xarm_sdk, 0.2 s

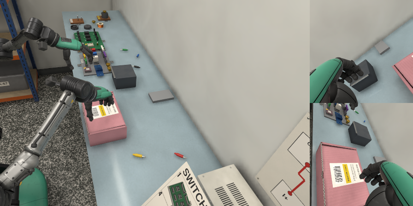R 547 -91 159, 4 1 -100, 63 77 3, 72, tips 15 3 124, 21 90 126, 4 90 125, -13 90 121, -28 91 109. L 529 177 195, 25 0 -97, -97 0 -25, 69, tips 15 -5 125, 21 -89 125, 4 -88 125, -12 -89 122, -28 -90 109. Base. Camera 475 -693 742, 34 66 -67, 92 -37 11
right.set_servo_cartesian([546.8, -90.8, 158.6, 178.1, 1.6, 140.8])
right.set_gripper_position(636)
right.move_thumb(15.1, 3.3, 124.5)
right.move_index(21.0, 90.0, 125.6)
right.move_middle(3.8, 90.1, 125.1)
right.move_ring(-12.9, 90.4, 121.2)
right.move_little(-27.6, 91.2, 108.5)
left.set_servo_cartesian([529.1, 177.1, 194.8, -165.8, 0.0, -90.1])
left.set_gripper_position(608)
left.move_thumb(14.8, -5.1, 124.5)
left.move_index(21.5, -89.0, 125.0)
left.move_middle(3.9, -88.4, 125.2)
left.move_ring(-12.2, -89.0, 121.5)
left.move_little(-27.5, -90.0, 108.9)
base.move(0.0, 0.0, 0.0)

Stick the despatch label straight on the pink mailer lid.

right.set_servo_cartesian([547.6, -134.8, 182.9, 177.9, 1.6, 134.6])
right.set_gripper_position(630)
right.move_thumb(15.0, 3.4, 124.5)
right.move_middle(3.9, 90.2, 125.5)
right.move_ring(-12.9, 90.6, 121.1)
right.move_little(-27.6, 91.8, 108.6)
left.set_servo_cartesian([529.4, 179.2, 195.4, -165.9, 0.1, -90.0])
left.set_gripper_position(628)
left.move_thumb(14.9, -3.9, 124.5)
left.move_index(21.4, -89.8, 124.8)
left.move_middle(3.7, -89.4, 125.1)
left.move_ring(-12.2, -90.0, 121.4)
left.move_little(-27.4, -91.4, 108.3)
base.move(0.2, 0.0, 0.0)
